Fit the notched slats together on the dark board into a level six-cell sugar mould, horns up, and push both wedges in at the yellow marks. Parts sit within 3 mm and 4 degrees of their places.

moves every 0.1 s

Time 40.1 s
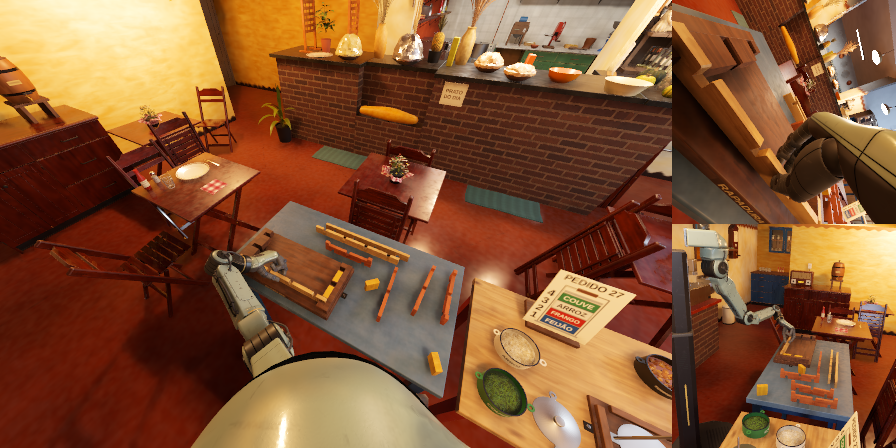C546 R442705373544588485548491587012t519538650i530569651m507570650r486552567e461649288 E493546

R500505500m500501500
R500503500499500500500
hold
Rt500501500i500500499
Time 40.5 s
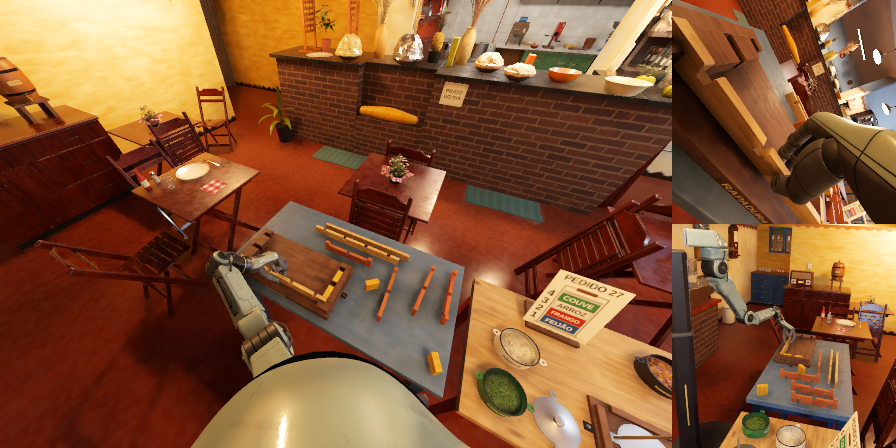C546 R442706374544588484548492587013t519538649i529570651m507571650r486552567e461649289 E493546

Rm500499500
Rt500498501i500503500m500501500
Rt500495500i500509500m500505500r500498504
R500499500i501508500r500497507
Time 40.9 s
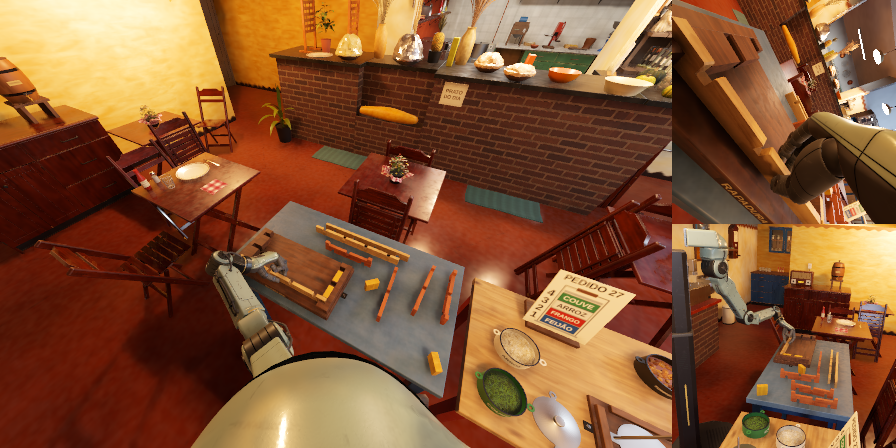C546 R442706374544588484548492587017t519536649i529573651m507572650r486551568e461649289 E493546

Rt500498500i501504500r500498509
R500498500t500501500i501500500m501502500r500499507
R500495500r500500505
R501490500
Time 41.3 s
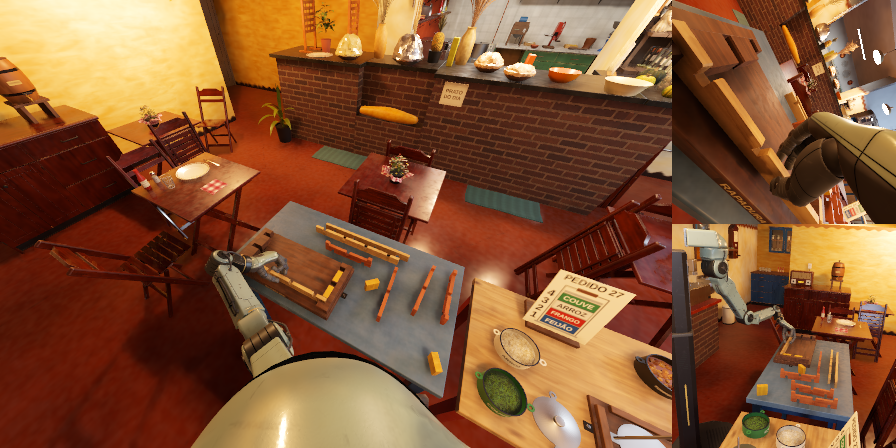C546 R442705374544588484548492588022t519535649i530577650m508577650r486549578e461649288 E493546

R502481501r500500502
R505475503501500500500
R515478508502500501500
R526486514503500503500
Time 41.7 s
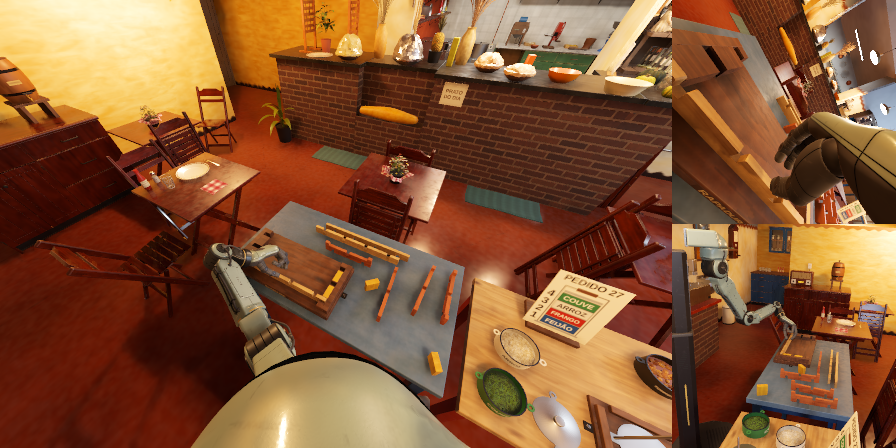C546 R446696375543589485548491587022t519535649i530577650m508577650r486549580e464650288 E493546

R536493521505499504500
R543498525506499504500
R545500526506499505500
R545500526506498505500
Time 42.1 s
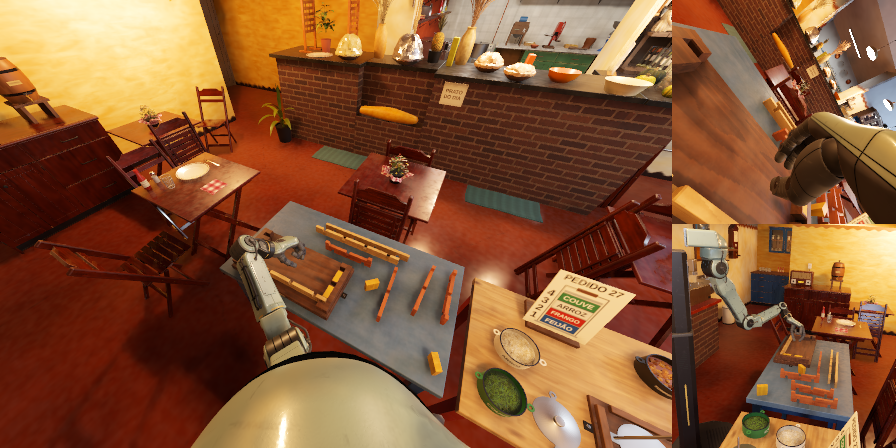C546 R463694386537593493547488587022t519535649i530577650m508577650r486549580e474654288 E493546

R546499527507498505500
R546499526507499505500
R546499526507499505500
R546500527507498505500
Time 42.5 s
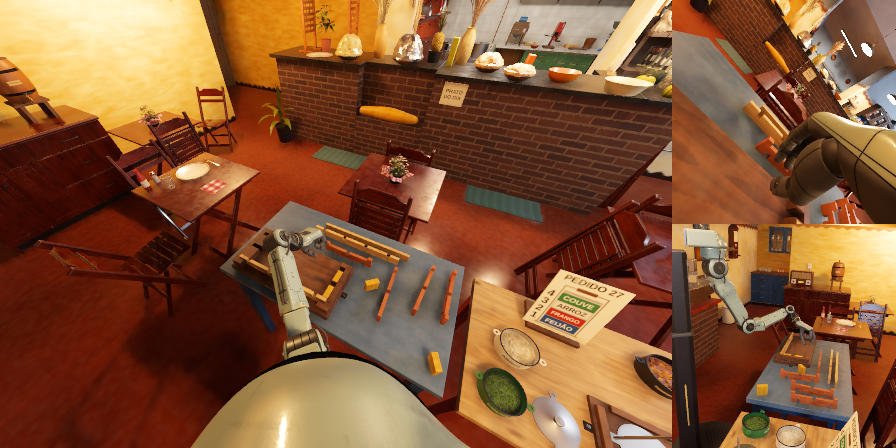C546 R483694399529596502547484587022t519535649i530577650m508577650r486549580e484656288 E493546

R545501527507498505500
R545500527507499505500
R546500527507499505500
R546503526507498505500
